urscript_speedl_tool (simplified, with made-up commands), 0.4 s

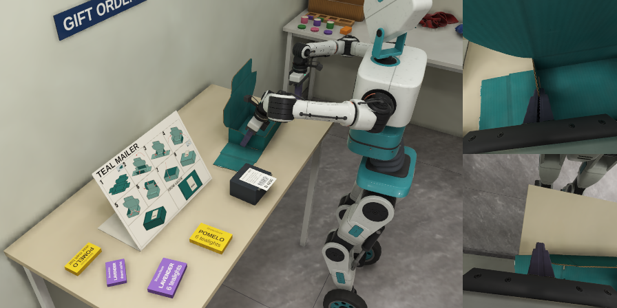R 307 1074 1747, 2 100 -7, -48 -5 -88, 0. L 58 1114 1503, -37 91 17, 42 0 91, 2. Base. Camera 1135, 0 62 79, 100 0 0

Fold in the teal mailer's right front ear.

right: speedl(in_tool([-0.056, 0.111, 0.012, 0.11, -0.09, -0.13]), a=5)
right: rq_move(255)
left: speedl(in_tool([0.000, 0.000, 0.000, 0.00, 0.00, 0.00]), a=5)
left: rq_move(255)
set_base([0.000, 0.000, 0.000])
